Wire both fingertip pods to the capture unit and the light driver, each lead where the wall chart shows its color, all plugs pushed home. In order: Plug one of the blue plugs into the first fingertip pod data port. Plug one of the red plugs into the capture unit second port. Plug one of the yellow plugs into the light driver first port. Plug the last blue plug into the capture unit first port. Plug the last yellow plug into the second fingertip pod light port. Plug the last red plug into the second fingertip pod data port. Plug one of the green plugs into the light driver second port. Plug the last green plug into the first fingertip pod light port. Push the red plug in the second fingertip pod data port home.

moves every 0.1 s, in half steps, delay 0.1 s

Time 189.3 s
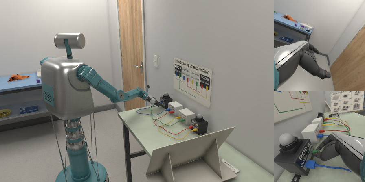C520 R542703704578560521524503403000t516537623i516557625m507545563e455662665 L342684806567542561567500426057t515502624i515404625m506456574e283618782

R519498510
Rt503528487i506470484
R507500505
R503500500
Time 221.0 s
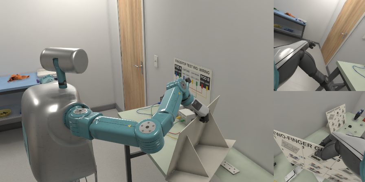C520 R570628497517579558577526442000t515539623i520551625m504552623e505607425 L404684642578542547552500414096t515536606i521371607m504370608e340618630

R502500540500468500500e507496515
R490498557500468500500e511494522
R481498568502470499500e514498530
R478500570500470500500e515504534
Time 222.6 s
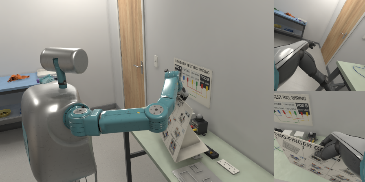C520 R544628557467579552595526520000t515539623i519551625m505551623e513606460 L404684642578542547552500414096t515536606i521371607m504370608e340618630

R428498580500486500500
R428496580500488500500
R428496580500488500500
R428498580500486500500
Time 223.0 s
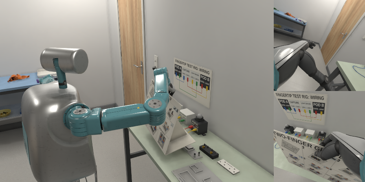C520 R529628574462579548592526529000t515539623i519551625m505551623e512605474 L404684642578542547552500414096t515536606i521371607m504370608e340618630

R430498581500486500500e480490571
R430498581501486502500e476488572
R428498580501488502500e472490573
R430500576502488499500e469494572
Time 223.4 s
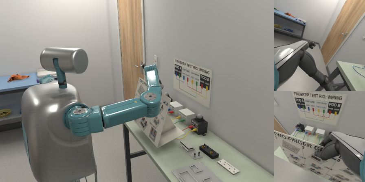C520 R513628592457579544588527539000t515539623i519551625m505551623e507603490 L404684642578542547552500414096t515536606i521371607m504370608e340618630

R436504571502488499500e467498566
R449520558500492500500m500489494e469506554
R460536543500494500500e476516538
R474548529e487524521
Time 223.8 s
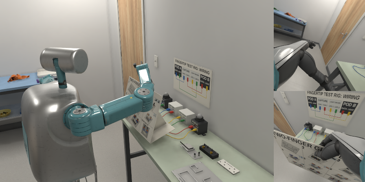C520 R502632605454579541585526545000t515539624i520551625m508551623e501605502 L404684642578542547552500414096t515536606i521371607m504370608e340618630

R484556518m497487492e493528511
R490558510
R494554508
R501544507
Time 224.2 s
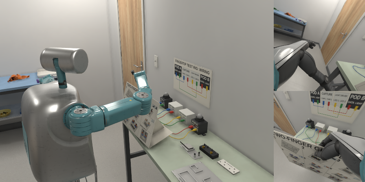C520 R499645608454579541585526545000t514539624i519550625m506551623e499611504 L404684642578542547552500414096t515536606i521371607m504370608e340618630

R508534506t505528486i500484492m499489493
R520524509
R526518512
R518508509i499484492m502494496
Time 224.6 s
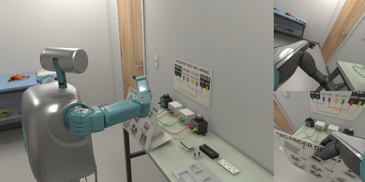C520 R503651610454579541585526545000t515539624i520551625m502550622e498614506 L404684642578542547552500414096t515536606i521371607m504370608e340618630

hold
hold
Rt503527487i497485493m502492496
R501500502
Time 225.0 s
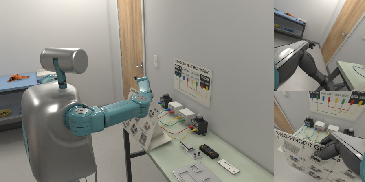C520 R503651610454579541585526545000t516540623i521552625m504551623e497614507 L404684642578542547552500414096t515536606i521371607m504370608e340618630

R514504507498500504500i498483492m501491495
R526508512496500508500i501480490m500490494e480490527
R528508516495500509500e470484535
R526506515495502509500t503526487i499482491m501491495e462486539
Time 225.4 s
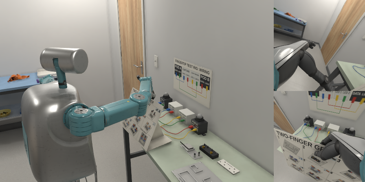C520 R508653613450578538584531545000t516540623i522552625m503551623e493613512 L404684642578542547552500414096t515536606i521371607m504370608e340618630

R518504509496502508500t502527487i498484492m502492496
R512504505498500504500
Ri499483492m501490495
Ri502480490m500490494
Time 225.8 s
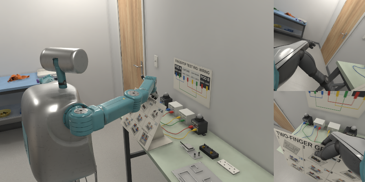C520 R510654614447576537582536544000t515540623i517552625m505551623e488612517 L404684642578542547552500414096t515536606i521371607m504370608e340618630

hold
Rm499489493
R500500500t502520492i500486494m501492496
Rt500507498i499495498m502497499
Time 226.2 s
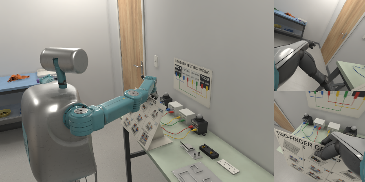C520 R510654614447577537583535544000t515539623i521552625m502551623e488612517 L404684642578542547552500414096t515536606i521371607m504370608e340618630

Rt499500500i499501500m502501500
R500500500t499499500i498501500m501502500
Rt499499500i499502500m500502500
Rt500498500i499502500m500502500
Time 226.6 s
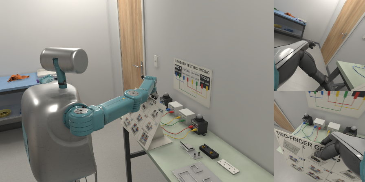C520 R510654614448577537583535544001t515538624i519554626m504553623e488612517 L404684642578542547552500414096t515536606i521371607m504370608e340618630

Rt500494499i500508499m500506500
Rt500488500i501514499m500514501
Rt500484500i501518499m500514501
Rt500488501i501513500m500516501
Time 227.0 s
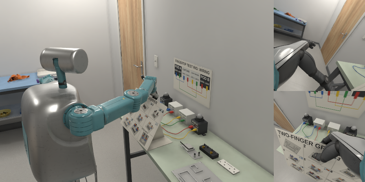C520 R510654614447577537583535544024t515527624i520567625m504565624e488612517 L404684642578542547552500414096t515536606i521371607m504370608e340618630

Ri501506501m500508501
hold
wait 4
L502500499
L511504494
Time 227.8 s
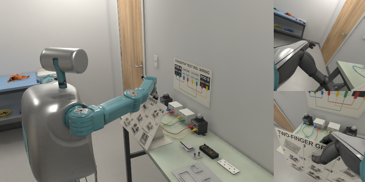C520 R510654614448577537583535544037t515521624i521573626m504573625e488612517 L404684642578542547552500414096t515536606i521371607m504370608e341618630

R502500499 L525508487
R506496495 L548514476498502501500
R511492488 L566520467
R524482475e528486474 L581524457501504502500
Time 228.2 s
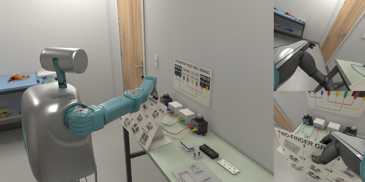C520 R511653613448577537583535544037t515521624i521573626m504573625e489612516 L411686638578543546551500414096t515536606i521371607m504370608e350626632

R536474462e539482463 L588526453500504503500
R546468449e546482455 L591526451
R549464444t500498500i500502500m500502500 L591526451498504501500
R548460442t500492500i500508500m500508500 L591526451498504501500
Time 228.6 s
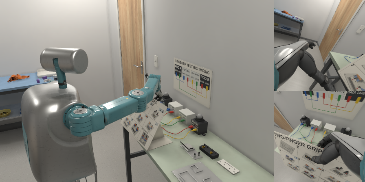C520 R519647604448577537583535543037t515521624i521573626m504573625e498608506 L430692628578544544549500413096t515536606i521371607m504370608e370641631

R542460444502504499500t500487500i500513500m500513500 L590526452498504501500
R528460446506510495500t500483500i500517500m500517500 L590528452
R510458446509514492500t500481500i500518500m500518500 L590528452498504501500
R491456448514520489500t500484500i500517500m500518500 L590526452
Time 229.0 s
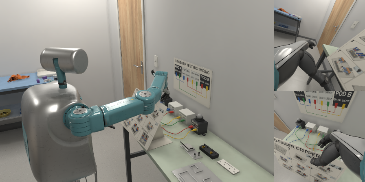C520 R527639593452577542586532540067t515506625i521588626m504588625e507605490 L450698617579545542547500412096t515536606i521371607m504370608e388652624

R476456449517524486500t500484498i500511499m500515500 L588524453498504501500
R469456450518524488500i500508499e521474418 L587524457498504504500
R468456451518526488500 L581522467
R469456453519526485500i500503499 L570516481498502501500
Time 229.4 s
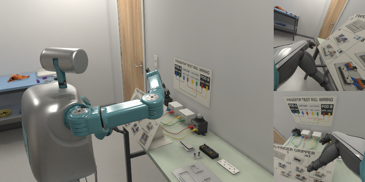C520 R523629582469574559595518527096t515489623i521604625m504606626e512600473 L469704607579547540545500411096t515536606i521371607m504370608e403657614

R470458455519526485500 L556508495
R472460456517524486500 L535502505
R473464460514522489500 L521500506
R480474470511516491500 L509500505
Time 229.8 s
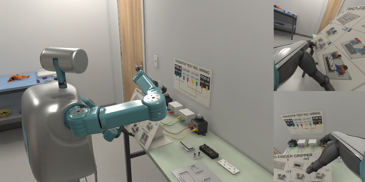C520 R517619573490568573599504510096t515487623i521605624m504606626e513597464 L479705606579547539545500411096t515536606i521371607m504370608e409657611

R488482482508512494500
R494492492
hold
R500500500
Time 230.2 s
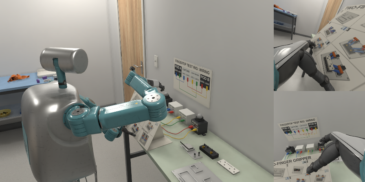C520 R515616569498564577600500502096t515487623i521605624m504606626e512597463 L480705607579547539544500410096t515536606i521371607m504370608e409657611

hold
hold
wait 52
L507500502
L515500506
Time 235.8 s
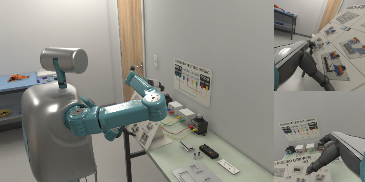C520 R515616569498564576600500503096t515487623i521605624m504606626e512597463 L480705607579547539544500410096t515536606i521371607m504370608e409657611

L525500511
L533500515e524484498
L538500518e534476498
L541500518e536474496
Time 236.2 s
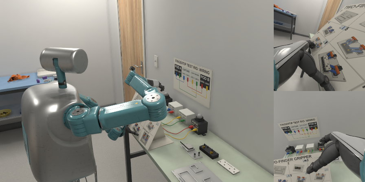C520 R515616569498564576600500503096t515487623i521605624m504606626e512597463 L487705610579547539544500410096t515537606i521371607m504369608e414654610

L544502518e536476494
L544502518e535476489
L545500520e534476488
L544500518t500499501m500501501e529484484
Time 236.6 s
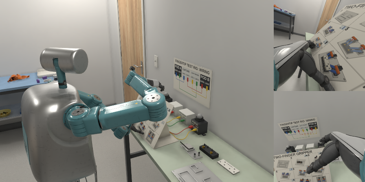C520 R515616569498564577600500503096t515487623i521605624m504606626e512597463 L496705614579547539544500410096t515537606i521371607m504369608e421649608

L542500520
L542500520
L545500520
L545500520m500502501
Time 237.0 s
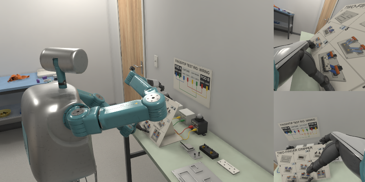C520 R515616569498564576600500503096t515487623i521605624m504606626e512597463 L505705618579547539544500410096t515537606i521371607m504369608e426648604

L544500518t500499501
L544500518
L542500517m501502501
L537502516m501502501
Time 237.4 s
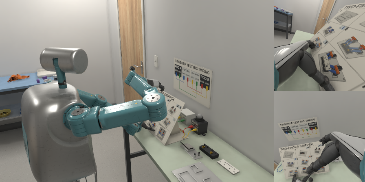C520 R515616569498564576600500503096t515487623i521605624m504606626e512597463 L515705622579547539544500410096t515536606i521371607m504369608e431648598

L527502511
L516502507
L508500504m500502501
L504500502
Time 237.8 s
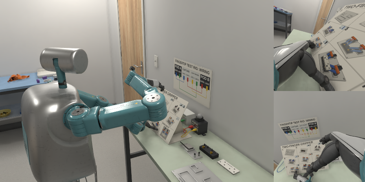C520 R515616569498564576600500503096t515487623i521605624m504606626e512597463 L519705623579547539544500410096t515536606i521371607m505369608e433648593

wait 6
Lm499502501
hold
hold
hold
Lm500501501
hold
Lt501500500
hold
hold
hold
hold
hold
Lt499500500
hold
Lm500500501
hold
hold
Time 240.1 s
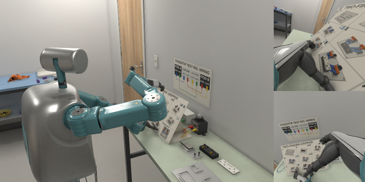C520 R515616569498564576600500503096t515487623i521605624m504606626e512597463 L519705623579547539545500410096t515536606i521371607m504370609e433648593

hold
hold
hold
Lm499501500
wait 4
Lt501500500
Lm500500499
hold
hold
hold
Lm500500501
hold
hold
Lt500500501
hold
hold
Lt499500500m501500500
Lt498499500
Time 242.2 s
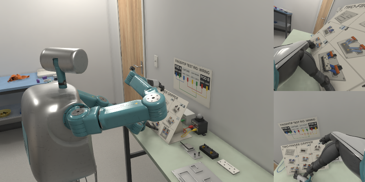C520 R515616569498564576600500503096t515487623i521605624m504606626e512597463 L519705623579547539544500410096t515537606i521371607m504369608e433648593

Lt499499499
Lt498499500
Lt499500500
hold
Lt501500500
hold
hold
hold
Lm500501501
hold
Lm499501501
hold
Lm499501500
hold
Lt500499501
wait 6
Lm500501501
Lt501500500
hold
hold
Lm501500500
hold
hold
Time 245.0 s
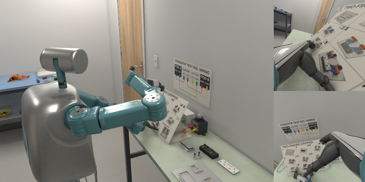C520 R515616569498564576600500503096t515487623i521605624m504606626e512597463 L519705623579547539544500410096t515537607i521371607m504370608e433648593

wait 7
Lt500500501
hold
hold
Lt499499500
hold
hold
hold
Lm500501501
hold
hold
Lm499501500
Lt501500500
hold
hold
hold
hold
hold
Lm500500501
hold
hold
hold
hold
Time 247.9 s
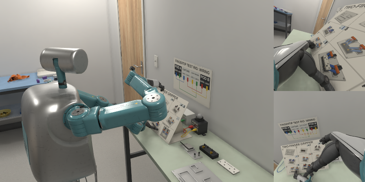C520 R515616569498564576600500503096t515487623i521605624m504606626e512597463 L519705623579547539544500410096t515537607i521371607m504369608e433648593

hold
Lm501500500
hold
hold
Lt500500501
hold
hold
Lt499499500
hold
Lm500501500
hold
hold
hold
hold
hold
hold
hold
Lm499500500
Lt501500500
hold
hold
hold
Lm500501500
hold
hold
hold
hold
hold
Lt499500500m501500501
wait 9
Lt500501500
hold
hold
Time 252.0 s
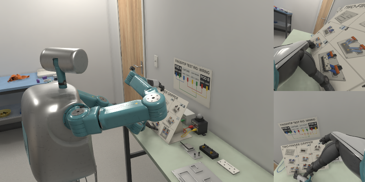C520 R515616569498564576600500503096t515487623i521605624m504606626e512597463 L519705623579547539545500410096t515537606i521371607m504370608e433648593

Lt499500500
hold
Lt498499499
hold
hold
